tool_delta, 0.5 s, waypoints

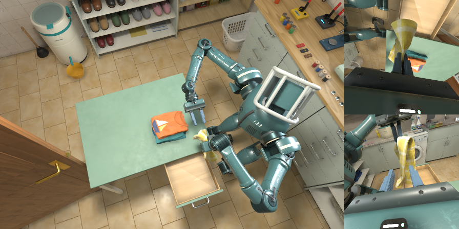R 152 1123 445, 29 23 -93, -95 -2 -30, 40. L 190 1105 308, -7 98 20, -95 -1 -31, 4. Base. Camera 2184, 0 92 40, 100 0 0

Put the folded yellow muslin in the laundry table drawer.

R489507451481463510500 L565565527500518504496 B500500500
